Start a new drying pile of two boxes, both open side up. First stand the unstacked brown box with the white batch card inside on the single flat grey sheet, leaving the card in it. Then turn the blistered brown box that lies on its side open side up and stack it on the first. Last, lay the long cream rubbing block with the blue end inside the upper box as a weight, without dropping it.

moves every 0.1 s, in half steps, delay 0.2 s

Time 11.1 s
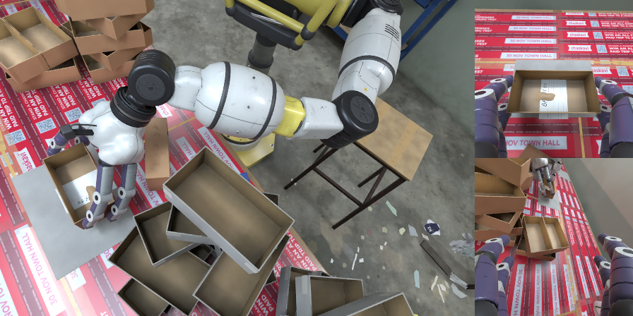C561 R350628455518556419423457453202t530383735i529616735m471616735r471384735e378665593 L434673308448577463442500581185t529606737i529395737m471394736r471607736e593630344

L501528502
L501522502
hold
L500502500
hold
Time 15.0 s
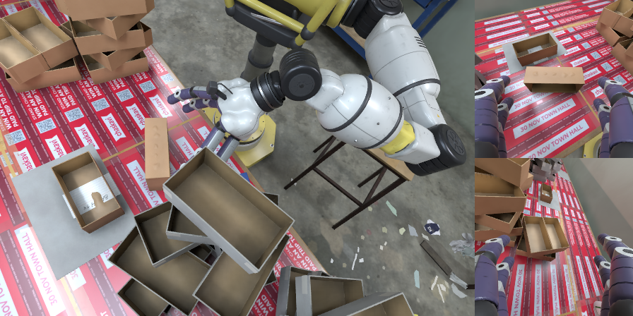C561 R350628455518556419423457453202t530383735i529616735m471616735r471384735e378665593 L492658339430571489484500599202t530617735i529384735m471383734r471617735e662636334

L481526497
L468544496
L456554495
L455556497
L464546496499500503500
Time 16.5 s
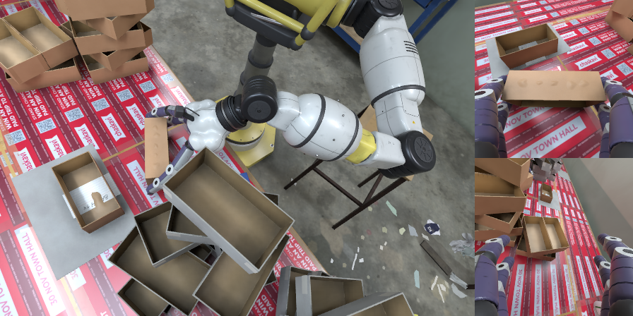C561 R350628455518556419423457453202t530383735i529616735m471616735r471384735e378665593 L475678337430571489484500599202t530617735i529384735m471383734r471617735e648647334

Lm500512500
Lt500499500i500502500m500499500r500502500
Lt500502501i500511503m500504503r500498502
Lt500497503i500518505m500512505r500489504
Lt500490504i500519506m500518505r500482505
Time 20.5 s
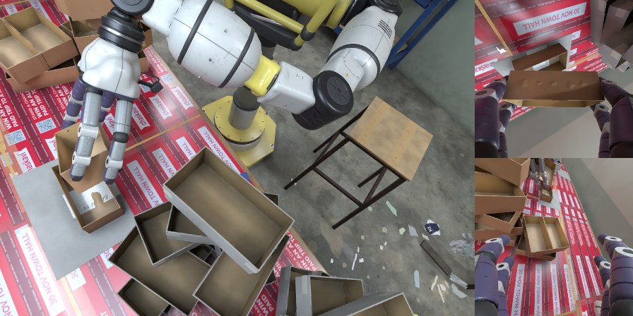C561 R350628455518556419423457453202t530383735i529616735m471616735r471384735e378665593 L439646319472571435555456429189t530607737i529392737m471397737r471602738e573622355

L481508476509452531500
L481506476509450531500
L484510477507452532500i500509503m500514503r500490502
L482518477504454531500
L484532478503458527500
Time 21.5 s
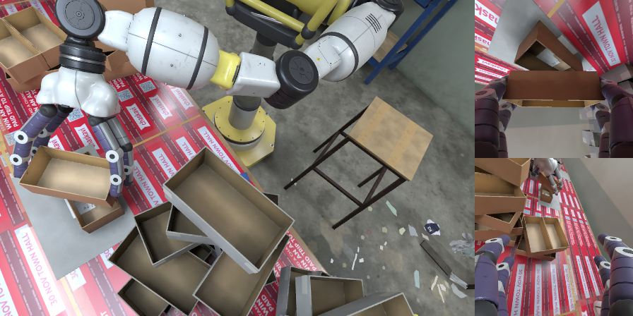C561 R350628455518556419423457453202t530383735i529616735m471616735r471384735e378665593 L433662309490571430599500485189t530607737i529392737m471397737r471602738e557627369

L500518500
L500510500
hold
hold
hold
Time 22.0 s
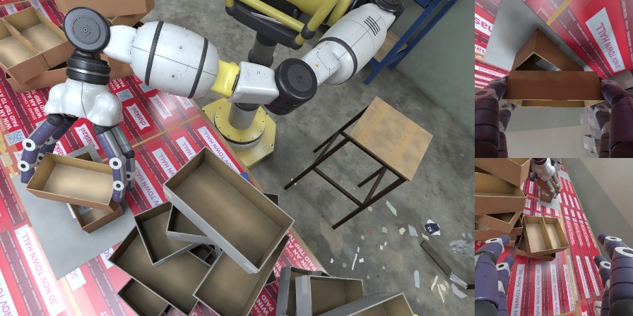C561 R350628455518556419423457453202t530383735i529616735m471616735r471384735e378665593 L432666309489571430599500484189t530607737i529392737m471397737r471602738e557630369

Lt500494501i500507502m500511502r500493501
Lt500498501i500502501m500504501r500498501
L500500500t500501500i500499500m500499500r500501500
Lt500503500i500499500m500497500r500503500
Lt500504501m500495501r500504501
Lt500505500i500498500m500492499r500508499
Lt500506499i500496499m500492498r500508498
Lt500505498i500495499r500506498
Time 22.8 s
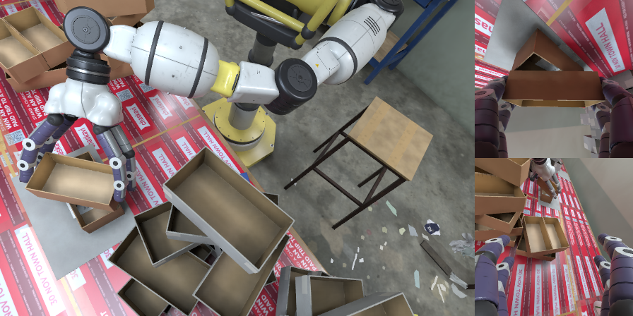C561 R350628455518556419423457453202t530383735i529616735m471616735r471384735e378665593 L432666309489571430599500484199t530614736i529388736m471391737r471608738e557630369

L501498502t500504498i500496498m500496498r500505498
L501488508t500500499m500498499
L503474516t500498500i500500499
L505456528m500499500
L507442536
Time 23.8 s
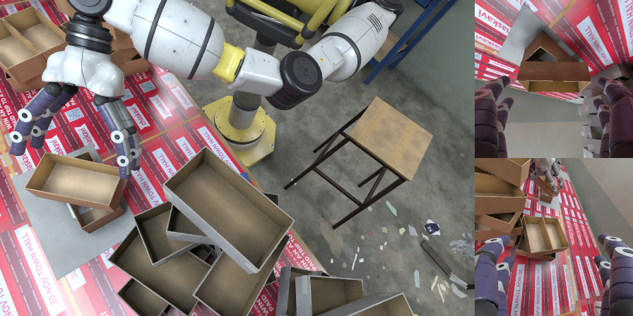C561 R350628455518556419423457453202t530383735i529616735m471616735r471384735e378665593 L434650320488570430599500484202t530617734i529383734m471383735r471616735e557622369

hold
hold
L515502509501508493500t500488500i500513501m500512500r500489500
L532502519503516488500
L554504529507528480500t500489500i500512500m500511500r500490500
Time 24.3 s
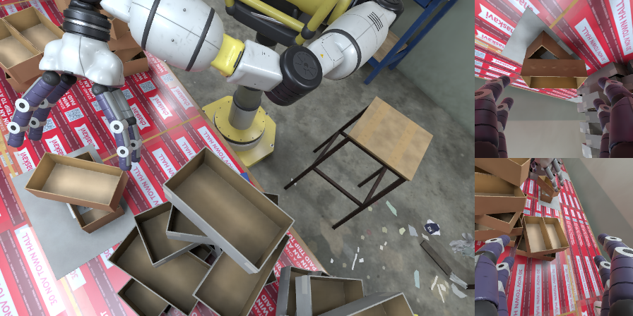C561 R350628455518556419423457453202t530383735i529616735m471616735r471384735e378665593 L435648321489571430599499484202t530617735i529384734m471383735r471616735e557621369

L568508538509538470500t500494500i500510499m500510499r500490499
Re498498501 L580508546511544465500t500495500i500510500m500511500r500490500e567484448
L581508548513544464500t500495500i500511500m500511500r500490500e568460451
L585506551514546461500t500493500i500512500m500512500r500489500e574436455
L586506548517546462500t500492500i500511500m500511500r500489500e579412462
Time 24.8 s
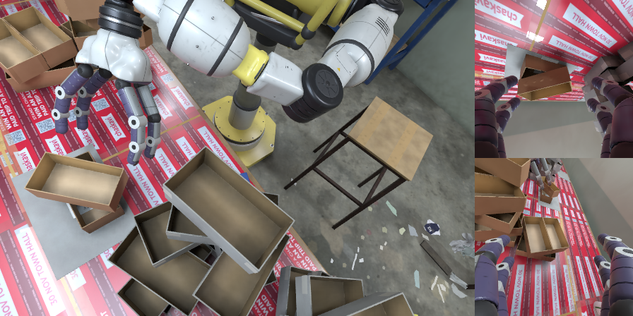C561 R350628455518556419423457453202t530383735i529616735m471616735r471384735e378666593 L451649332484577438585479451170t530600735i529404735m471404735r471597735e576619354

L586506544517548462500t500492500i500511500m500511500r500490500e586400468
L585508536517548464500t500492500i500512500m500512500r500489500e583410476
L585508527518550466500t500492500i500511500m500512500r500489500e580446474
L586508518519552468500t500491500i500512500m500512500r500489500
L584512508517552469500t500490500i500512500m500512500r500489500
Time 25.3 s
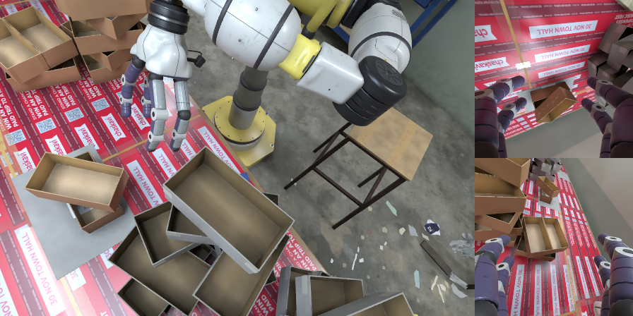C561 R350628455518556419423457453202t529383735i529616735m471616735r471384735e378665593 L474652345484586451543461418140t530588735i529422735m471421735r471580735e600598345

L584514497515552470500t500490500i500512500m500512500r500489500
L582514489514552472500t500490500i500512500m500512500r500489500
L581514481513552475500t500490500i500512500m500512500r500488500
L581516472513554475500t500490500i500512500m500512500r500488500
L580516464512554477500t500489500i500512500m500512500r500488500
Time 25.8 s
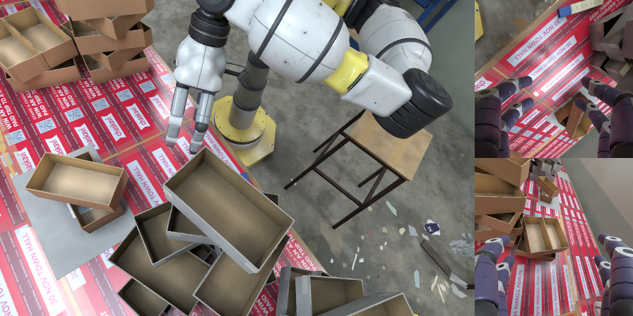C561 R350628455518556419423457453202t529383735i529616735m471616735r471384735e378665593 L497656346486594469487467407107t530573735i529440735m471439735r471564735e621602338

L582516452513554479500t500488500i500512500m500512500r500488500
L581516446513554479500t500488500i500512500m500512500r500487500
L580518442512554482500t500488500i500512500m500512500r500487500
L577520441511554485500t500487500i500505500m500505500r500488500
L578520439511554485500t500487500i500505500m500505500r500494500
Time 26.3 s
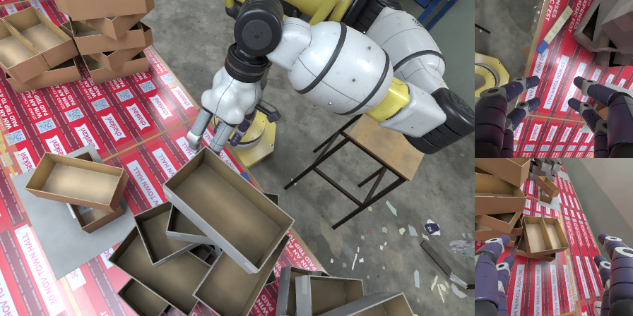C561 R350628455518556419423457453202t530383735i529616735m471616735r471384735e378665593 L519660336491599485434483426071t530555735i529458735m471457735r471545735e642608334

L575524442511552485500t500487500i500502500r500496500e550500500
L561538454508542488500t500498499i500506499m500507499r500494499e545488503
L544546466505530491500t500496500i500501500m500501500r500499500e531498502
L526554480502518495500
L515556489501508497500r500502500
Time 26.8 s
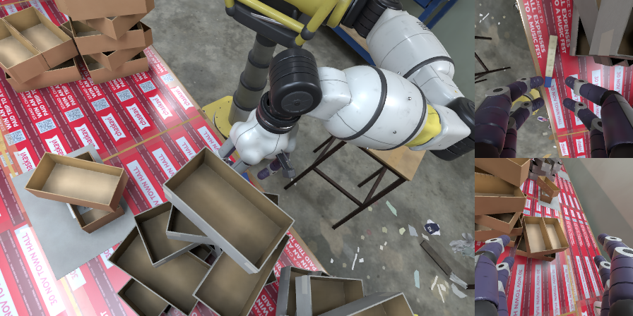C561 R351628455518556419423457453202t530383735i529616735m471616735r471384735e378665593 L539668322498600499406498465048t530539734i529465734m471466734r471534735e656611334

L507546497
L502532499
L498514501
hold
hold
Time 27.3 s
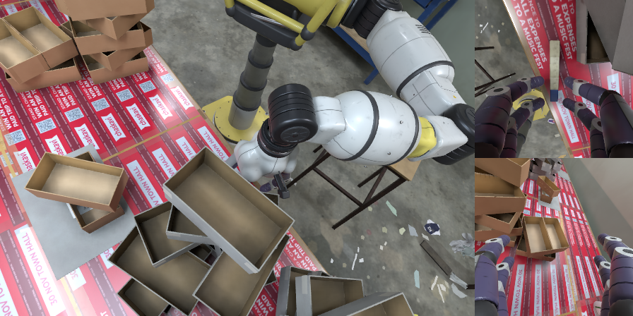C561 R350628455518556419423457453202t530383735i529616735m471616735r471384735e378665593 L542680320500600500404500471045t530536735i529465735m471465735r471536735e658616334

L500500500t500499500i500501500m500501500r500499500
L498504501t500496499i500505499m500505499r500495499
L498508501t500497500i500502500m500503500r500497500
L498510501t500495498i500507498m500506498r500494498
L499510503t500499500i500499500m500500501r500500501
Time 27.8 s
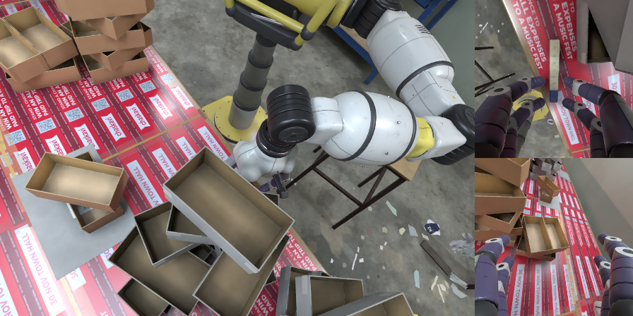C561 R350628455518556419423457453202t530383735i529616735m471616735r471384735e378665593 L541681320500600500404500471040t530533734i529468734m471468734r471532734e657616334

L499510503
L500510500t500502501i500497501m500498501r500502501
L500510500
L498508501
L498508501
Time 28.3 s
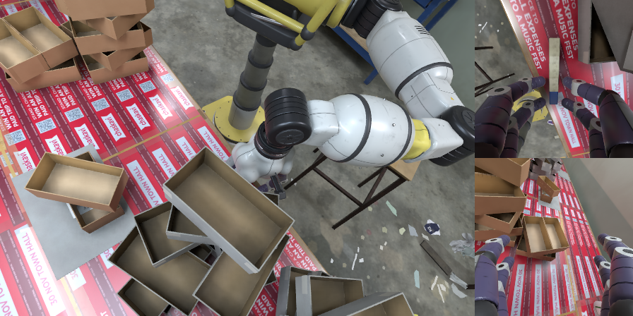C561 R350628455518556419423457453202t530383735i529616735m471616735r471384735e378665593 L541684320500600500404500471040t530533734i529467734m471468735r471532735e657617334

L498510501
L501512502
L501510502
L500500500
Lm500499500
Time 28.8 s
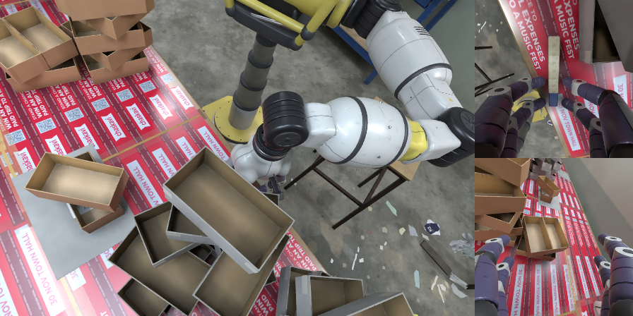C561 R350628455518556419423457453202t530383735i529616735m471616735r471384735e378665593 L541686321500600500404500471040t530533734i529467734m471468734r471532735e658618334

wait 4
Lt500498500i500502500m500502500r500498500
Lt500492500i500507500m500507500r500493500
Lt500495499i500507498m500507498r500493498
Lt500490496i500516495m500516495r500484495
Lt500484494i500524491m500524491r500476491
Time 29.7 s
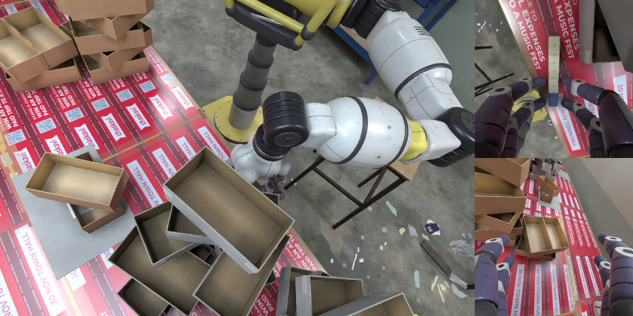C561 R350628455518556419423457453202t530383735i529616735m471616735r471384735e378665593 L541686321500600500404500471031t530528735i529471734m471471734r471529735e657618334

hold
Li500517494
Lr500481493
hold
L500488500
L500472500
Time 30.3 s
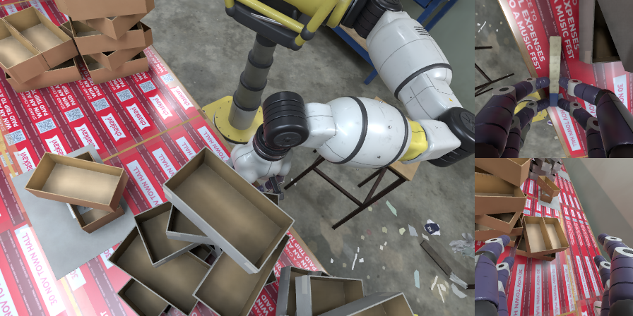C561 R350628455518556419423457453202t530383735i529616735m471616735r471384735e378665593 L541686321500600500404500471018t530523733i529479732m471478732r471522732e657618334

L497450503
L493430509
L482426529499502498500
L468432553499506498500
L456448571499508498500
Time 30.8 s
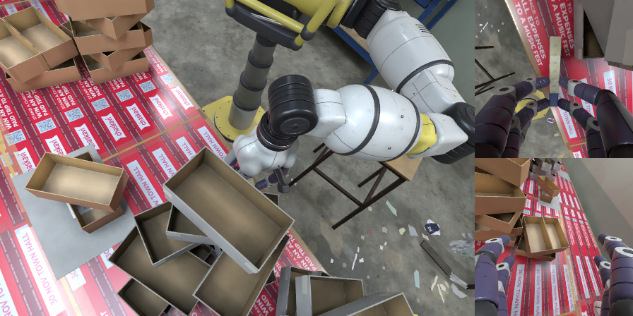C561 R351628455518556419423457453202t530383735i529616735m471616735r471384735e378665593 L539672324499600500404499471018t530523733i529479732m471478732r471522732e655612334

L448464583500510500500
L436472579499518503500
L422472566499530503500e429478506
L413474535500542504500
L409476506498552505500
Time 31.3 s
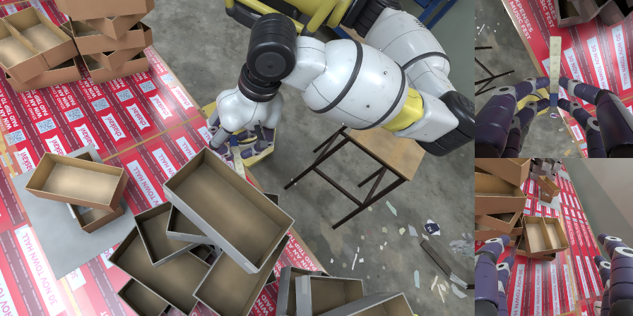C561 R350628455518557420423457453202t530383735i529616735m471616735r471384735e378664593 L523661343498600498401498487018t530522733i529479732m471478732r471522732e639605335

L413480480497556508500
L417482464495558509500
L420486454493558509500
L421486451489558511500
L421486453488556512500
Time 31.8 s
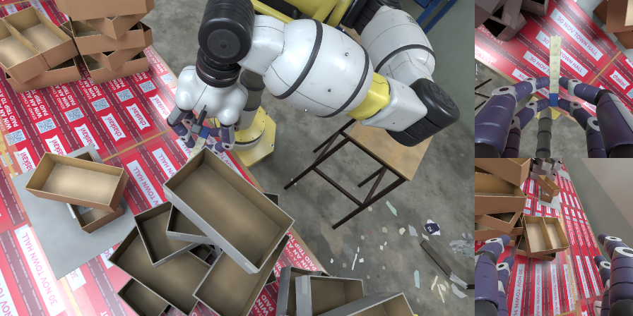C561 R350628455518557420423458453202t530383735i529616735m471616735r471384735e378664593 L499655338494600499408494540018t530522733i529479732m471478732r471522732e618604338

L421484453488558512500
L421484453485558511500
L421484451482556510500
L421484451482556510500
L421484451482556510500
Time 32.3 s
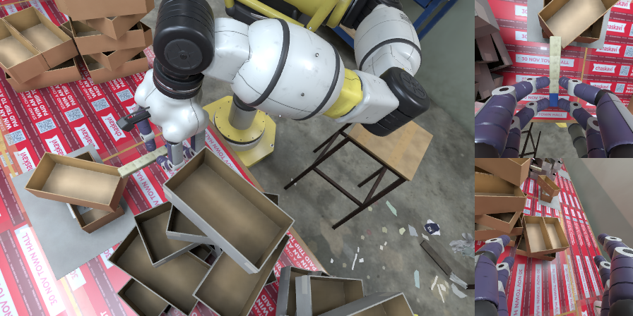C561 R350628455518557420423458453202t530383735i529616735m471616735r471384735e378664593 L478651325486599498444494583018t530522733i529479732m471478732r471522732e601603343

L421486451481556510500
L419484452478556509500
L419486452478554509500
L423490452479550507500
L433504455481538506500
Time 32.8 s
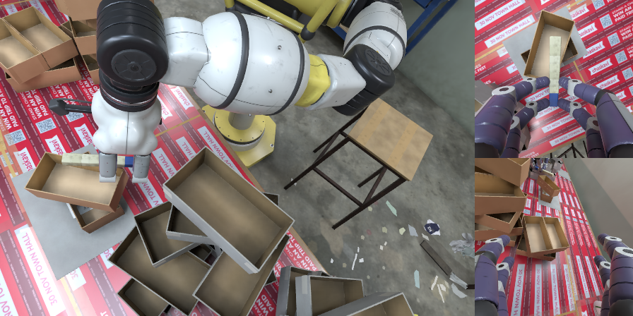C561 R350628455518557420423458453202t530383735i529616735m471616735r471384735e378664593 L456647313478598497496503600018t530522733i529479732m471478732r471522732e580599354

L447516462483522507500
L464522472487508505500
L479522476
L487514486
L496504491
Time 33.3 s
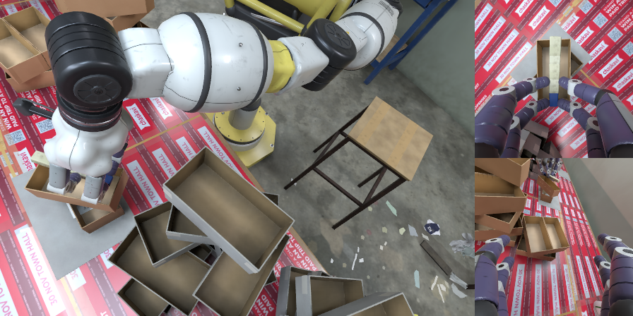C561 R350628455518557420423457453202t530383735i529616735m471616735r471384735e378665593 L443651305475597495518510598018t530522733i529479732m471478732r471522732e564599367

hold
hold
L499500498498500501500
hold
Lt500508500i500496499m500513495r500487495
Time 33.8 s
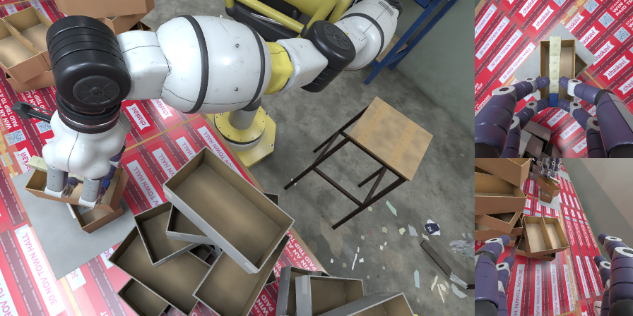C561 R350628455518556419423457453202t530383735i529616735m471616735r471384735e378665593 L443651304474596492517513598018t530522733i529479732m471478732r471522732e565600365

hold
Lt500507499m500513496
Lt500503500i500495499
Lt500499500i500494500
Li500494501
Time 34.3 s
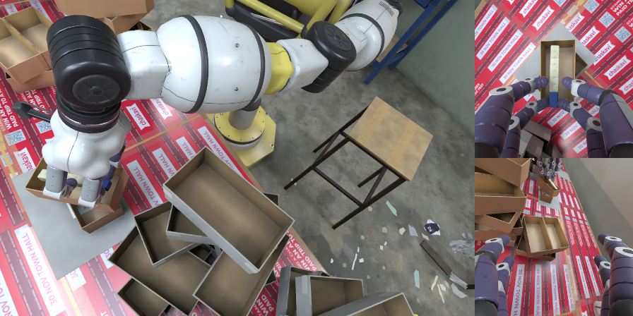C561 R350628455518556419423457453202t530383735i529616735m471616735r471384735e378665593 L443651304474596492517513598030t530530732i529475731m471477732r471522732e565600365

hold
hold
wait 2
L500510500t500499500
L500520500m500508497r500492497
L499524498502502499500
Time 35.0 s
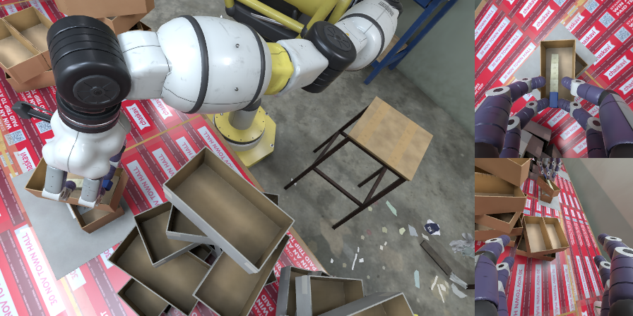C561 R350628455518556419423457453202t530383735i529616735m471616735r471384735e378665593 L443652304474596492517513598034t530529732i529469732m471478733r471522732e565600365

L499520498
L501512502
L501504502
hold
hold
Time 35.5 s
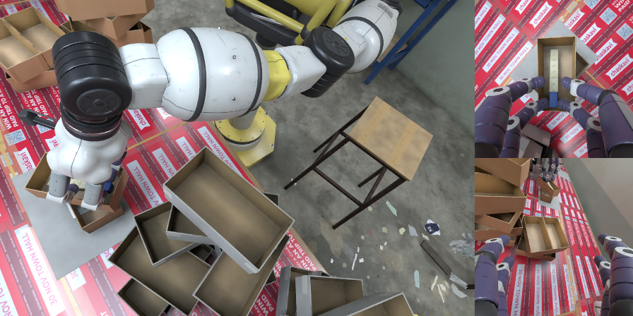C561 R350628455518556419423457453202t530383735i529616735m471616735r471384735e378665593 L443656304474596493518512598033t530528732i529469732m471477733r471522732e566603364

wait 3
L500500500
L494500501
L487500501
L488500503
hold
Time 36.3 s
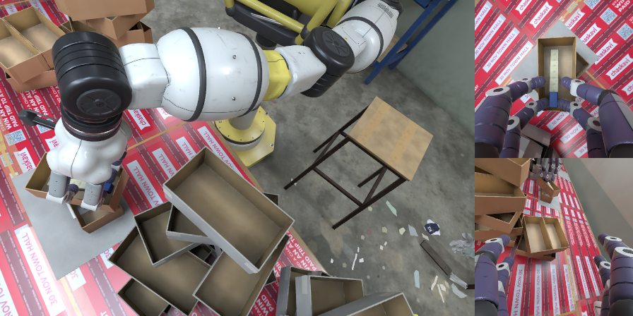C561 R351628455518556419423457453202t530383735i529616735m471616735r471384735e378665593 L442656304474596493518512598033t530528732i529469732m471477733r471522732e563602366

hold
hold
Lm500506498r500494498
Lm500502499r500498499
L500498500t500499500i500501500m500501500r500500501
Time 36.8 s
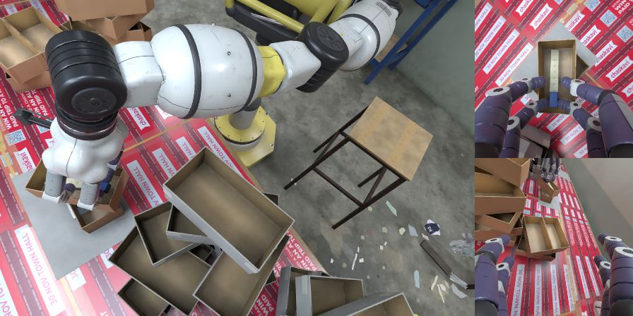C561 R350628455518556419423457453202t530383735i529616735m471616735r471384735e378665593 L441656304474596493518512598033t530528732i529469732m471477733r471522732e562602367

L500496500i500504500m500501500r500499500
L500492500i500505500m500501500r500499500
L500488500
L500484500
Lr500498499
Lm500502499
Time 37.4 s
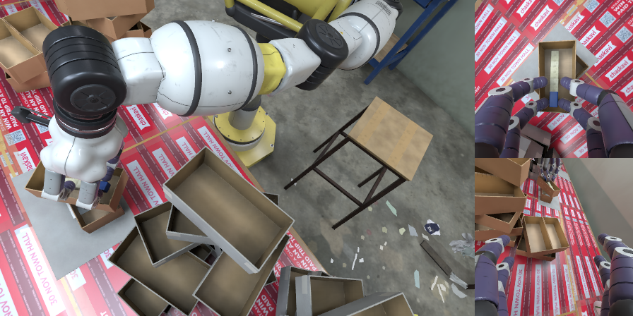C561 R350628455518556419423457453202t530383735i529616735m471616735r471384735e378665593 L441654304474596493518512598028t530527732i529474732m471476733r471523733e561601368

L500500500t500502501i500498501m500494500r500506500
L500500500t500503501i500496502m500492501r500508501
L500496500t500508502i500491502m500488502r500513502
L500484500t500519502i500480502m500479502r500522502
L500466500t500530501i500470501m500470501r500530501
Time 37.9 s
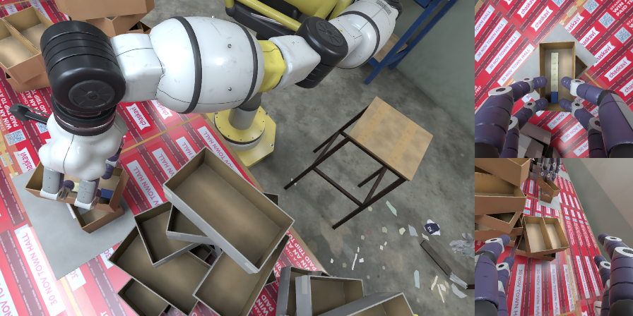C561 R350628455518556419423457453202t530383735i529616735m471616735r471384735e378665593 L441653304475596493518512598035t530531733i529470733m471470734r471530733e561600369

L503438503496498502500t500531500i500468500m500468500r500532500
L508420508494498502500i500477500r500522500
L515426511493500505500i500488500
L519440514492500506500t500503500
L524448516492500506500
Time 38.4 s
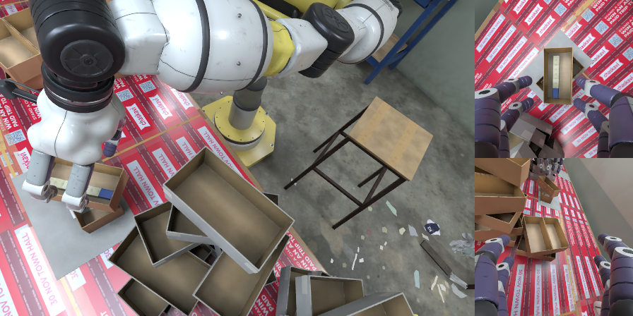C561 R350628455518556419423457453202t530383735i529616735m471616735r471384735e378665593 L442637306472595489516516597108t530567734i529433734m471434734r471566735e565592368

L526442521491500508500
L532436525489500509500
L532446523490498507500
L522464517494500502500
L510482509498502501500
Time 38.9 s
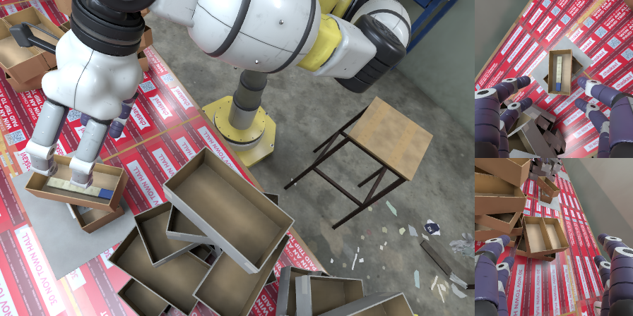C561 R351627455518556419423457453202t530383735i529616735m471616735r471384735e378665593 L450621311466591475512531594109t530568734i529432734m471433734r471567735e586586356

hold
L502500499
hold
hold
hold
